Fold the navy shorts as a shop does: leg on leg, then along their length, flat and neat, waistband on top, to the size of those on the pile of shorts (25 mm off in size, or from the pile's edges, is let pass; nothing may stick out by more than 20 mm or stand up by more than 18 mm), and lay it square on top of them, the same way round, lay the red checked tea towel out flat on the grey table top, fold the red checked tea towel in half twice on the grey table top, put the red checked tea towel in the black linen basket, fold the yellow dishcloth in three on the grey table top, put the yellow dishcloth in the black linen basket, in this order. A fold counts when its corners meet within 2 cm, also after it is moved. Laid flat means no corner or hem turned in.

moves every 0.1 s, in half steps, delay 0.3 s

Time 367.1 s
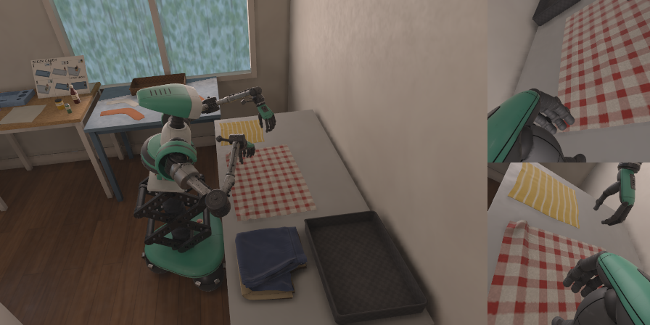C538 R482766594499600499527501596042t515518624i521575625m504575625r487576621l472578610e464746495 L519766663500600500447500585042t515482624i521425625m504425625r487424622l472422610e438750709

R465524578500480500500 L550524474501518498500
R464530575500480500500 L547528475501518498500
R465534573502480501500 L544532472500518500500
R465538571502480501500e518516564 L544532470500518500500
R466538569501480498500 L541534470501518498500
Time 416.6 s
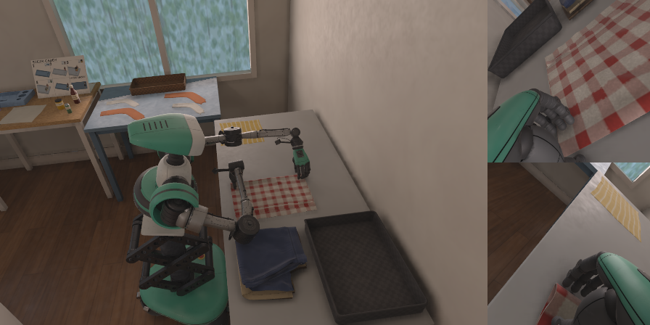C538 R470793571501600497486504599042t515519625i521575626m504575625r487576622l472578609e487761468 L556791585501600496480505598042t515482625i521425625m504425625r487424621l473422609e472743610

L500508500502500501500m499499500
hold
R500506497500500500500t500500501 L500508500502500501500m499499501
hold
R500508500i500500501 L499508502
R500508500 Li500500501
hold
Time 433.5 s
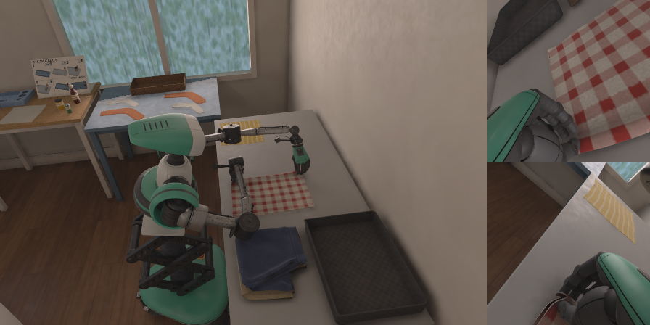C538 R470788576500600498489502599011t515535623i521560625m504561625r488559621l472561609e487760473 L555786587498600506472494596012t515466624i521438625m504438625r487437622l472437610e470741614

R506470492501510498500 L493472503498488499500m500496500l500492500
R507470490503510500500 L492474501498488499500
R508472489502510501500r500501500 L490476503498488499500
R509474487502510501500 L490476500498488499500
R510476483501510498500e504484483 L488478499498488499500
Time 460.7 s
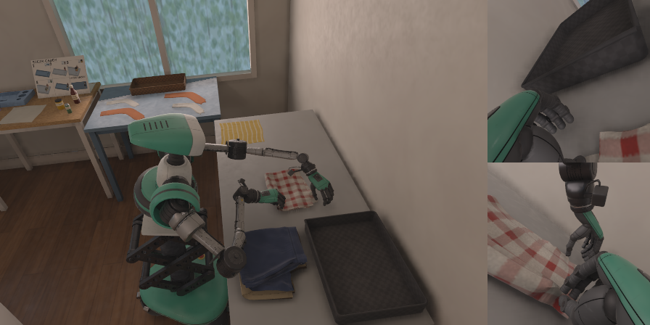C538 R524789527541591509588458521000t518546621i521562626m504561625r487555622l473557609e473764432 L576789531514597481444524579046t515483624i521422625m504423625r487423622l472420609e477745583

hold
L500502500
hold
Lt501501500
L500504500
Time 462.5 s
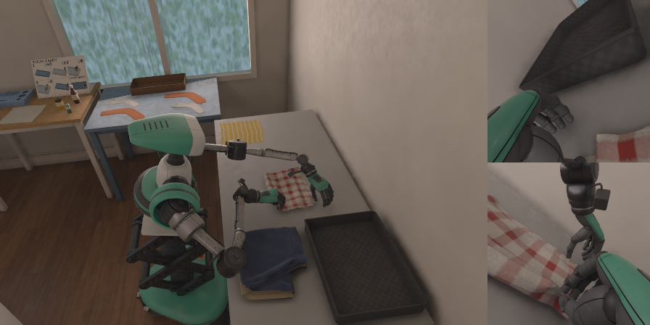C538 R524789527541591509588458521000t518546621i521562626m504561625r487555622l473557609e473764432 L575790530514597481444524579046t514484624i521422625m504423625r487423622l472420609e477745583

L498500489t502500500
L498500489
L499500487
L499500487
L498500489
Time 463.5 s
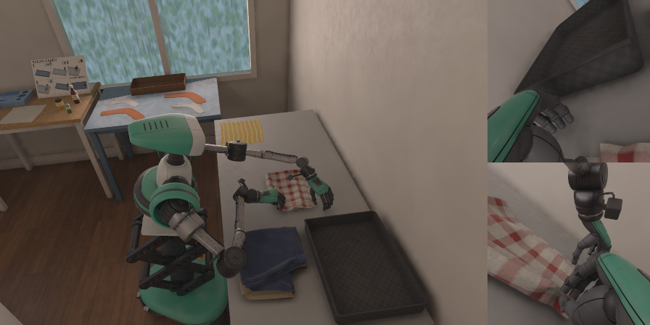C538 R524789527541591509588458521000t518546621i521562626m504561625r487555622l473557609e473764432 L574790524514597481444524579047t516485624i521422625m504423625r487423622l472420609e477745581

hold
hold
Lt499499500
L500502500
L500504500
L501506498
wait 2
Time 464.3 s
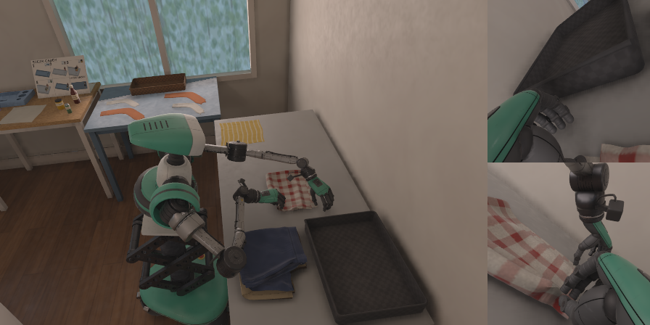C538 R524789527541591509588458521000t518546621i521562626m504561625r487555622l473557609e473764432 L574790523514597481444524579045t515483624i521422625m504423625r487423622l472420609e477745580

hold
Lt500501500
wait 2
R493498500499500504500
R486496500500498507500 L500506500
R480494501498496510500m500492497 Lt501501501
R474494499495496514500 Lt501502501
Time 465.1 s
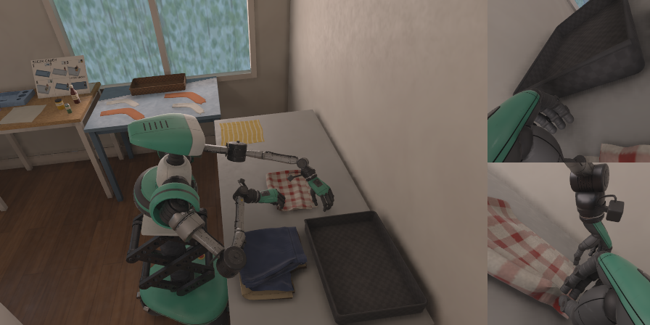C538 R523789527540591509589459521000t518546621i521562626m504561625r487555622l473557609e473764432 L574790523514597481444524579045t515483624i521422625m504423625r487423622l472420609e477745579

R471494499497496515500l500499500
R470496501497496515500t501520490
R467496501497496515500i499480493
R467496501495496514500 Lt499502500
R466498503495496514500e508492503
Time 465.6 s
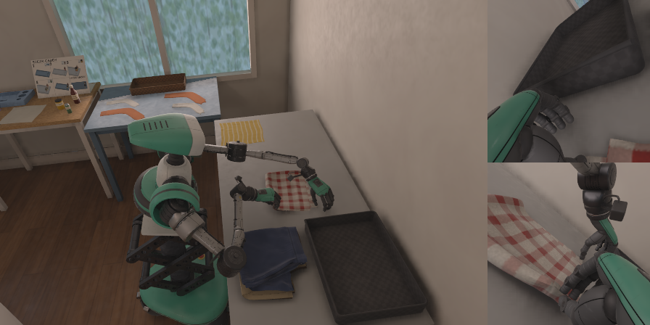C538 R517788527531595508592468524001t518546622i521562626m504561625r487556622l473556609e473763432 L574790523514597481444524579045t516483625i521422625m504423625r487423622l472420609e477745579

R470496504496496512500t501520490m500492497r500499500 Lt496501500
R476498503498498510500l500499500 L502506501
R483500503499498509500 Lt497501500
R492500501 Lt497501500
Ri499481492 L500506500
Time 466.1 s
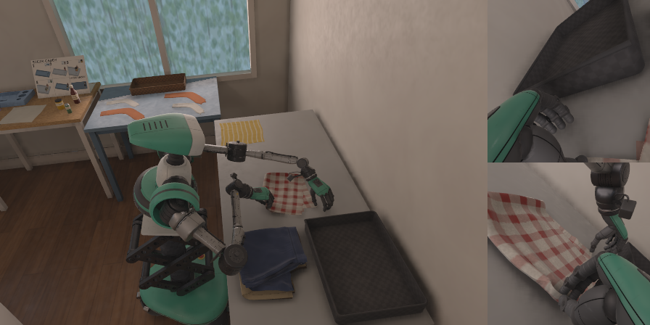C538 R507787527518598505594481529000t518546622i521560626m503559625r487554622l473556609e475762433 L574790523514597481444524579046t516484625i521422625m504423625r487423622l472420609e477745579

hold
hold
L499500502500498500500
L499492502503496502500t500499500i500502501m500502501r500501500l500502500
L497482505505490506500t501495499i500502500m501501500r500505500l500505500
L491474506509486509500t501498500m500501500r500501500l500501500
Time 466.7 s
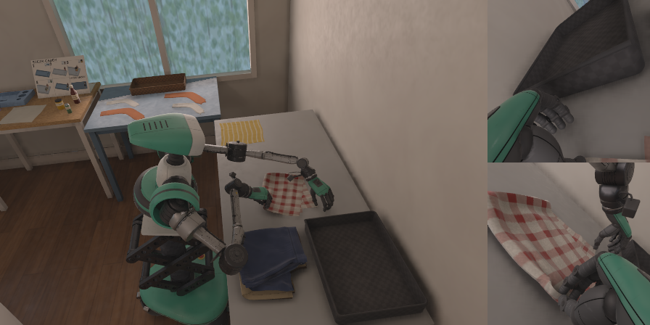C538 R506787527516598505594483529000t519546622i523560626m503560625r487553622l473555609e475762433 L574790523514597481444524579046t514483625i521422625m504423625r487423622l472420609e477745580

L485476511510482510500i500501500
L482480515510480510500t501501500e502478538
L482488519509480509500
L481492521509482509500
L478494521507484507500
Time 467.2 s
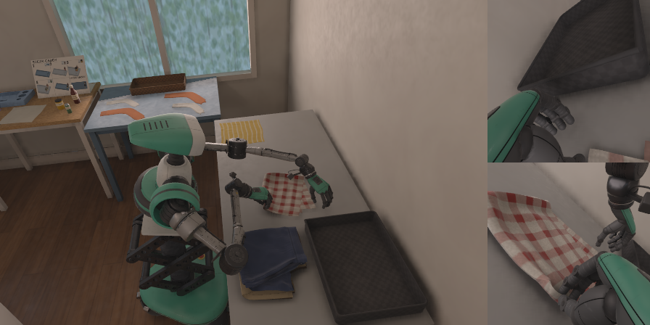C538 R506787527516599505594483529000t519546622i523560626m503560625r487553622l473555609e475762433 L572785524510599488435515574042t514481624i521424625m504424625r487425622l472422609e478743584

L478496521507486507500
L483498517505490506500
L488498514505494503500
hold
hold
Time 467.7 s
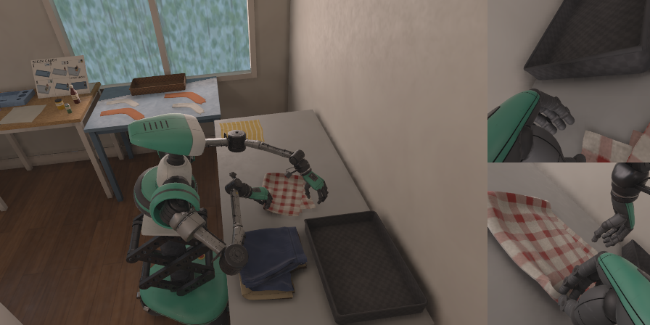C538 R506787527516599505594483529000t519546622i523560626m503560625r487553622l473555609e475762433 L566783531503600497422504563042t515482624i521425625m504424625r487424622l472422609e477738595

L498500499499500502500
hold
hold
L498504499
L495508497
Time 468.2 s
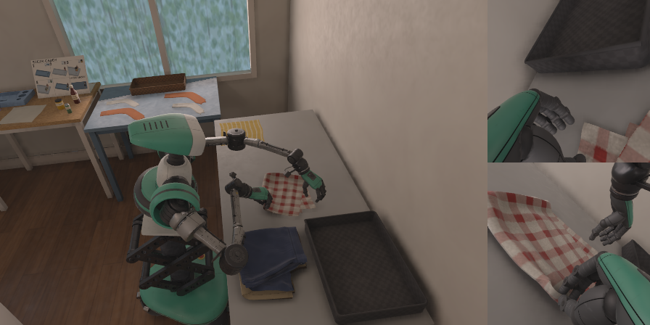C538 R506788527516599505594483529000t519546622i523560626m503560625r487553622l473555609e475762433 L565783532502600498421502561042t515482624i521425625m504424625r487424622l472422609e477738596

L492514497
L491518496
L491522496502498501500
L492522494
L493518495
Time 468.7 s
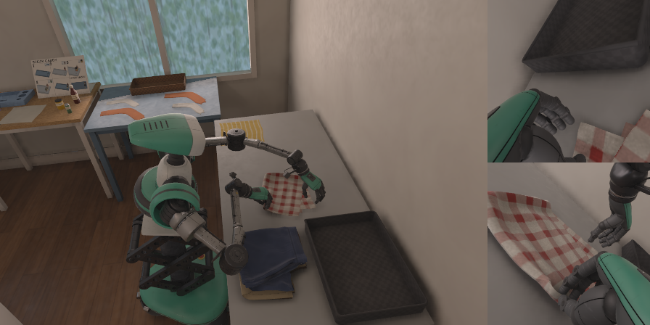C538 R506788527516599505594483529000t519546622i523560626m503560625r487553622l473555609e475762433 L564786531501600498421502561042t515482624i521425625m504424625r487424622l472422609e476740597

L494512498
L496506499
hold
hold
hold
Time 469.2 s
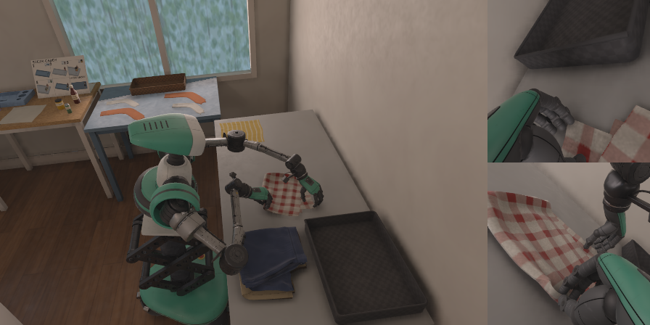C538 R506788527516599505594483529000t519546622i523560626m503560625r487553622l473555609e475762433 L563790530501600499421501561042t515482624i521425625m504424625r487424622l472422609e476741597

L500500500
L500504500
L500506500
L500508500
L500508500
L500510500
Lm501500500
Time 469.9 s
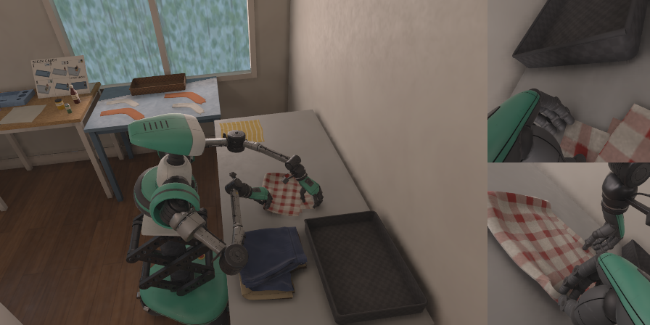C538 R506788527516599505594483529000t519546622i523560626m503560625r487553622l473555609e475762433 L562791530501600499421501561042t515482624i521425625m504424625r487424622l472422609e476742597

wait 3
Lm500501501
Lt500499501
hold
Li501499500
L499510502i500499500
Lm499500500
Lm499499500
Lt500497500i500501500m500501500r500505500l501505500
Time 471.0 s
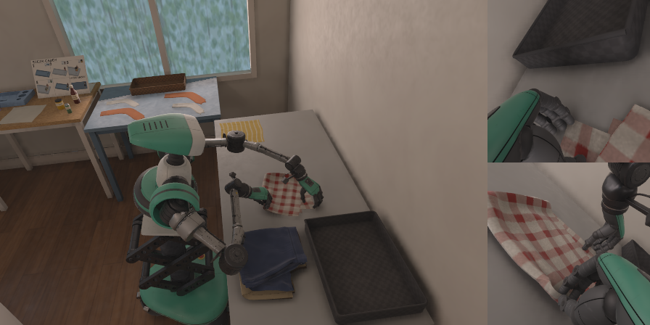C538 R506787527516598505594483529000t519546622i523560626m503560625r487553622l473555609e475762433 L562791530501600499421501561042t515482625i521425625m504425626r487424622l472422609e476742596

Lt501490498i500504499m500503499r500507500l501507500
Lt502481496i500509499m500506499
L500508500t503472492i500514497m500508498l500503500
Lt502475491i500514497m500508498r500503500l500503500
L499508502t501483493i500511497m500508498r500504500l500505500
L499506502498500499500t501491497i500507498m500506499r500505500l500505500
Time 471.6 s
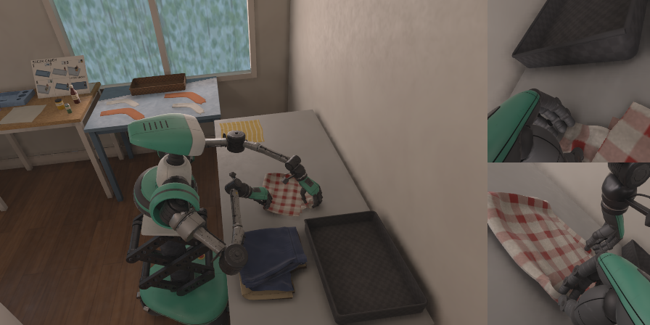C538 R506787527516599505594483529000t519546622i523560626m503560625r487553622l473555609e475762433 L562791530501600499421501561024t516469622i521430625m504430624r487430622l473428609e476742596

Lt500496500i499505499m500504500r500505500l500505500
L499506502t501495499i499507499m500504500r500505500l500504500
L499508502500500500500t501494498m500504500r500504500l500504500
Lt501493497i500508498m500504500r500504500l500504500
L499510502500500500500t501492497i500509498m500503500r500503500
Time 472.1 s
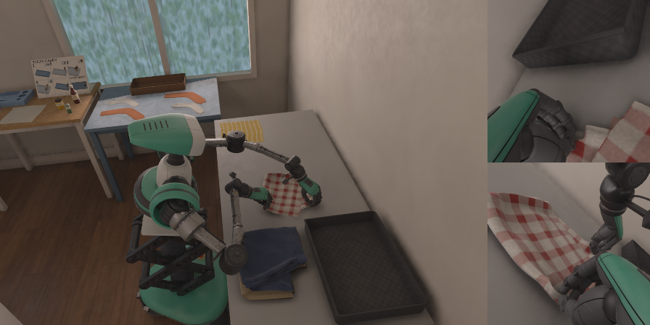C538 R506787527516598505594483529000t519546622i523560626m503560625r487553622l473555609e475762433 L562792530502600498421503561000t517450617i521441622m504440622r487437622l473435609e476743597

Lt501491497i500510497m500503500r500503500l500503500
hold
Lt502490496i499511497m501503500r500503500l500503500
Lt502490495i499512496
L499510502500500500500t502489495m500503499r500502500l500502500
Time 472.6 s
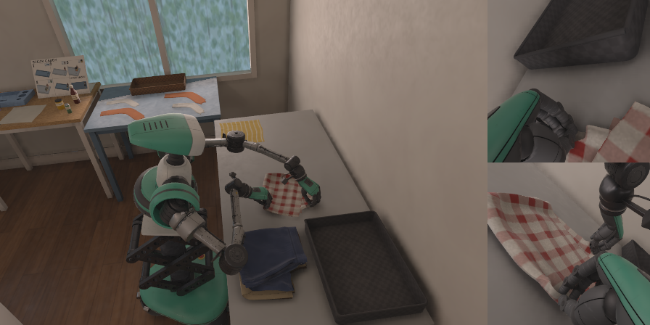C538 R506787527516598505594483529000t519546622i523560626m503560625r487553622l473555609e475762433 L563792530503600497421504561000t516449618i521442623m504445623r487442622l472440609e476743598

Li500513496m500504499r500502500l500502500
hold
L499510502t502488494r500502500l500502500
Lt502487494i499514495m500504499
Lm500504498r500502500
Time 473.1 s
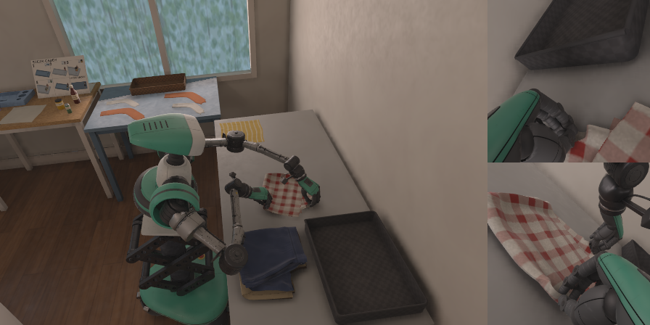C538 R506787527516598505594483529000t519546622i523560626m503560625r487553622l473555609e475762433 L563792530504600496421505561000t516449619i521443624m504446623r487445622l472444609e475743598

Ll500501500
Lt503486493i499514494m500504498l500501500
hold
Ll500501500
Lm501504498r500501500
R501496498 L497502500t499508505i499503501m500501502r500505500l500505500
R501490498 L497488500
R501490498 L497488500501502498500t499506504i499505500m500502501
Lt500501502i500508499m500505500
Rm501492496 L499498502500500500500i500508498
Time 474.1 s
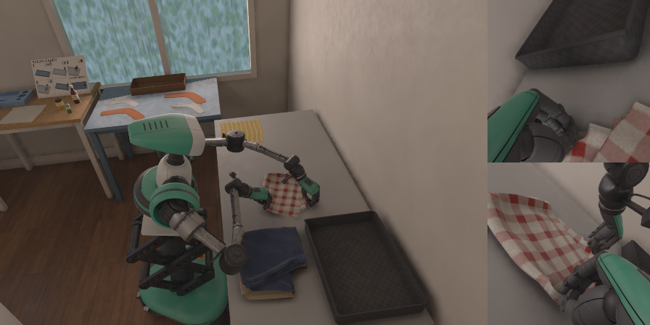C538 R506787527516598505594483529000t519546622i523560626m503560625r487553622l473555609e475762433 L562791530503600497421504561000t516451622i521443626m504448625r487451622l472449610e475743598

R498500499 Lt500498500i500509498
Lt501489496i499510496m501503498
R500500500 Lt502480491i498514494m501505496
L500496500t501484493i498512495m501503497r500499500l500499500
L500494500t501496498i499505498m500498499r500495500l499495500
L500492500502500501500t500507500i500499499m500493501r500490501l500492500
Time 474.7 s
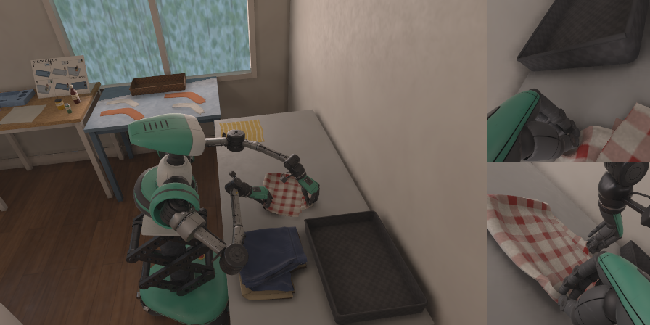C538 R506786527516599505594483529000t519546622i523560626m504560625r487553622l473555609e475762433 L562790530504600497421505561000t515455625i522447626m504452626r487453622l472451609e475742599

L500492500t500509501i500496500m500493501r500491500
L500490500502500501500i500498500l500495500
L498490499502500501500i500499500m500498500r500499499l501497500
L500490497502500501500i500501499
L501490498
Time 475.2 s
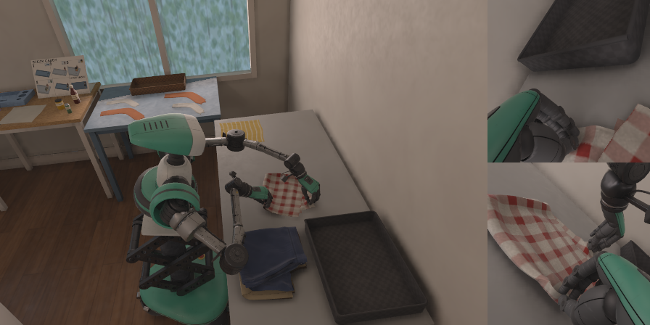C538 R506786527516599505594483529000t519546622i523560626m504560625r487553622l473555609e475762433 L562788530503600498421504561000t515458624i521445626m504446626r487445622l472444609e476741599

L502492501500500503500t500506500i500495500m500495500r500495500l500495500
L502492501t500511500i500489500m500489500r500489500l500491500
L500492500t500511500i500489500m500489500r500489500
L500490500l500492500
L500492500
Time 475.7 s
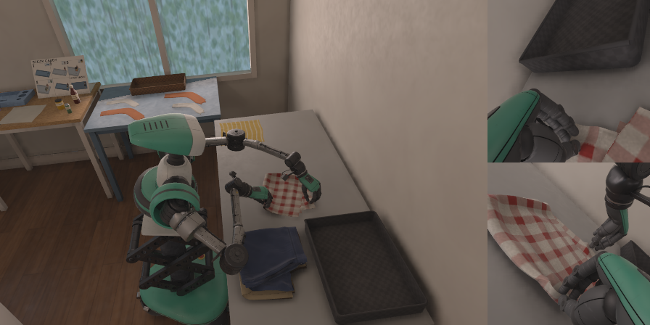C538 R506786527516599505594483529000t519546622i523560626m504560625r487553622l473555609e475762433 L562786530502600499421502561005t515463625i521443625m504443626r487442621l473440609e476740597

L501492498t500499500i500501500m500501500r500501500l500499500
L502492497t500504500i500496500m500496500r500496500l500496500
L504492498t500510500i500490500m500490500r500490500l500490500
L501494498t500511500i500489500m500490500r500490500
hold
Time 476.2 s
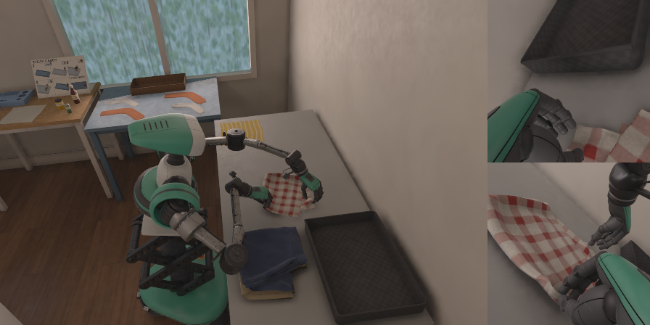C538 R506786527516599505594483529000t519546622i523560626m504560625r487553622l473555609e475762433 L563784530501600499421502561026t515474625i521433625m504432626r487432621l473430609e476739597

hold
Lr500499500
Lt501500500i500501500r500500501
L500500503501504498500t500502500i500498500m500497500r500498500l500497500
L500500507501510498500r500498500
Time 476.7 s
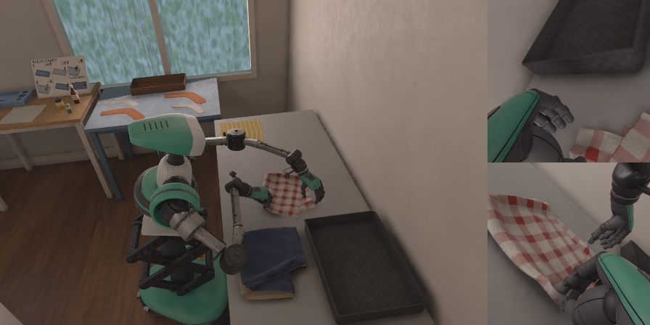C538 R506786527516599505594483529000t519546622i523560626m504560625r487553622l473555609e475762433 L563783530501600499421502561048t515485625i521421625m504422626r487422621l473420610e477739596

L499502512500518500500
L498504513500524500500
L499508512500528500500
L499510512500528500500
L499512509500528500500
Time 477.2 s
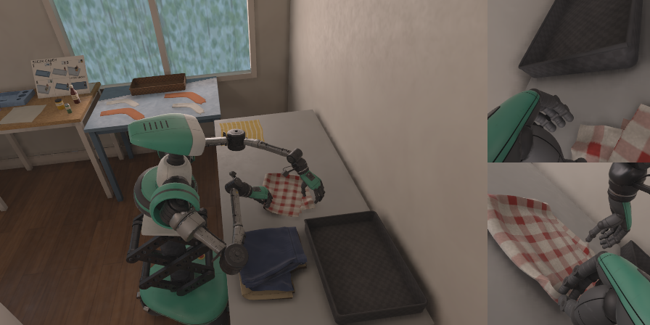C538 R506786527516599505594483529000t519546622i523560626m504560625r487553622l473555609e475762433 L563783532502600499427502568051t515486625i521420625m504419626r487420622l473417610e476739597

L500514507500528500500
L499518504500526500500
L499518502500524500500
L500518503500520500500
L499514502500514500500
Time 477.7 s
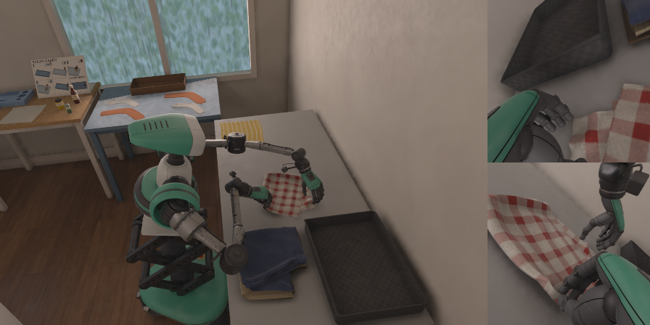C538 R506786527516599505594483529000t519546622i523560626m504560625r487553622l473555609e475762433 L563787534502600498449502586052t515486625i521420625m504419626r487420622l473417610e477743592

L499508502500508500500
hold
hold
hold
hold
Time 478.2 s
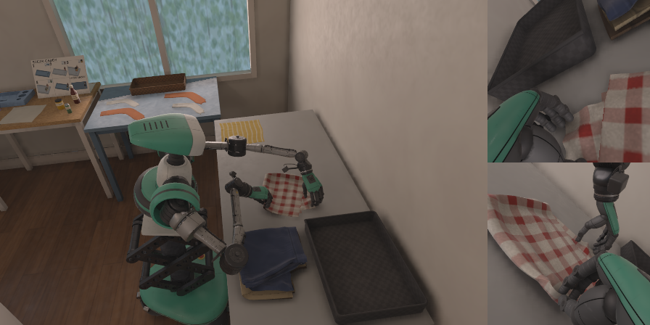C538 R506786527516599505594483529000t519546622i523560626m504560625r487553622l473555609e475762433 L563791535502600498459503591052t515486625i521420625m504419626r487420622l473417610e477743588

L498502499
L498506499
L500508500
L500506500
L500508500
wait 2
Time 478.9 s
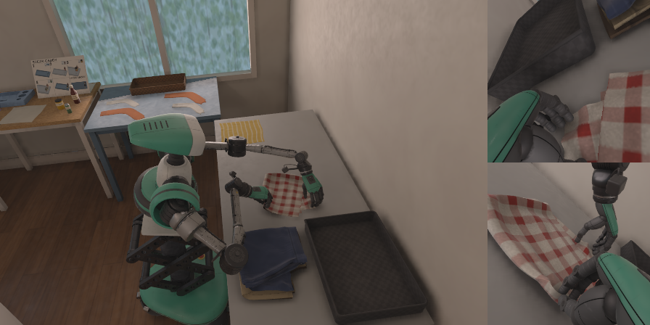C538 R506786527516599505594483529000t519546622i523560626m504560625r487553622l473555609e475762433 L563791534502600498459503591052t515486625i521420625m504419626r487420622l473417610e477744588

hold
Lt501500500
Lm500500499
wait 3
Lm500500501
L500508500502500501500
Lt500498500i500503500m500503500r500502500l500502500
Lt501492500i500504500m500502500r500505500l500506500
Lt501482497i500509499m500504499r500505500
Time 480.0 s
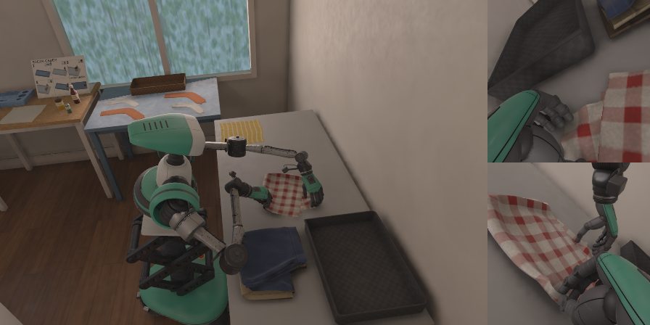C538 R506786527516598505594483529000t519546622i523560626m504560625r487553622l473555609e475762433 L563791534502600498459502591052t515487624i521420625m504419625r487420622l473417610e477744588

Lt502475495i500513498m500506499r500505500l500504500
L500510503t502478495i500513498m500507499r500505500l500504500
L500508503t499510502i500497501m500501501r500503500l500502500
Lt498516504i500495502m500500501r500501500
Lr500499500
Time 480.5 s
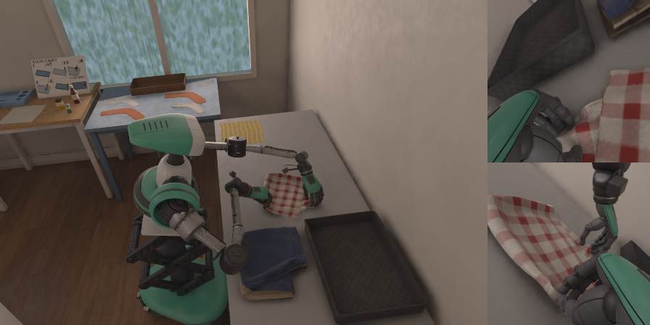C538 R506786527516599505594483529000t519546622i523560626m504560625r487553622l473555609e475762433 L563792534501600499459502591024t516467621i521430624m504426624r487426622l472423610e477744587

L499510502t500503501i500499501m500502501r500501500l500502500
L499510502500500500500t500496500i500501500m500501500r500505500l500505500
Lt501488497i500505499m500503499l500505500
Lt502477494i500511498m500505499r500504500l500504500
Lt503473491i500514497m500507498r500502500
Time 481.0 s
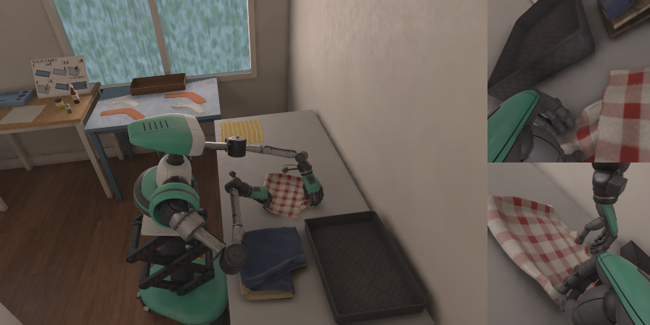C538 R506786527516598505594483529000t519546622i523560626m504560625r487553622l473555609e475762433 L563792534502600498459502591032t515476624i521430625m504428625r487428622l472426610e477744587

L499508502500500500500i500511497m500507498r500503500l500503500
R500498500 Lt501489496i500508498m500506499r500504500l500504500
L500508503500500500500i499509498r500504500l500505500
Lt501490496m500504500r500503500
L499508502500500500500t501488495i499511497m500505499r500504500l500504500
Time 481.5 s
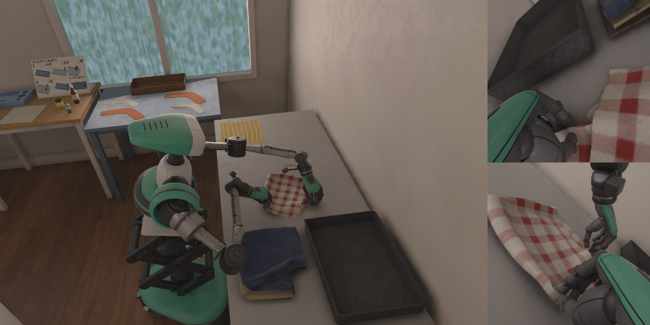C538 R506786527516599505594483529000t519546622i523560626m504560625r487553622l473555609e475762433 L563792534502600497459503591001t517454618i521440623m504436623r487434622l472432610e477744588

L500510503
L500510503498500499500t502487494i500512496m500505499r500503500l500503500
Lt502486494i500513496r500502500
hold
Lm501505499r500501500l500501500
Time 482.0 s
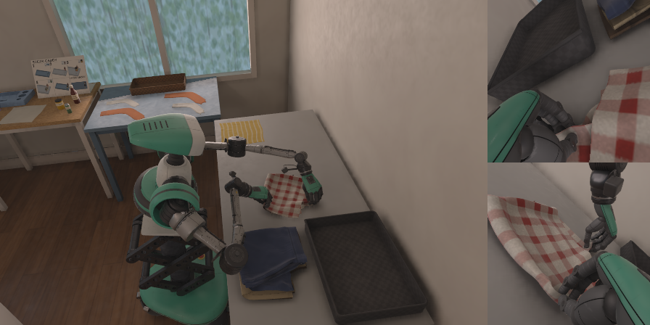C538 R506786527516598505594483529000t519546622i523560626m504560625r487553622l473555609e475762433 L563792534503600496459505591000t517454619i520440624m504439624r487440622l472439610e477745589

Lt501485493i499514495m501505498r500502500l500501500
Lm500506498l500502500
L500510500
hold
Li500515495
Lt502484493
Lr500501500
Lm501506498
Lt501483492l501501500
Li498516494r500501500
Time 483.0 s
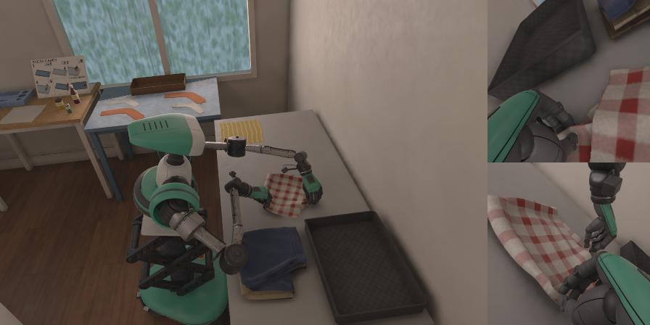C538 R506786527516598505594483529000t519546622i523560626m504560625r487553622l473555609e475762433 L563792534503600495459506591000t517454620i522440625m504440625r487444622l472442610e477745589

hold
R500498500 L499506502
R501492498 L499492502499498502500m500506497
R502482497 L500472503497496500500
R502472494 L500446503494494498500i500517494l500501500
R499464492 L498430506492492497500
R498458489 L497426508492492497500
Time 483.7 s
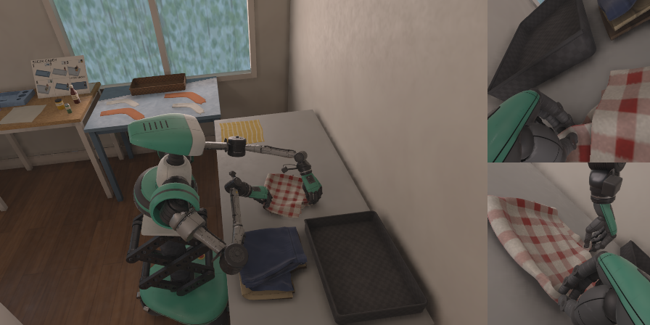C538 R506785527516599505594483529000t519546622i523560626m504560625r487553622l473555609e476761433 L563790534503600495458506591000t517453620i520439625m504441625r487445622l473443610e477744591

R501456488500498497500 L495428511492492497500t501482492m500506498r500501500
R505454486500496497500 L494430515492492497500
R506452485501496498500 L492430519491492496500t501482491i499517493m500507497e494478540
R509448484501496498500 L491432520491494496500i499518493r500501500l500501500
R510448483 L490432525492494497500
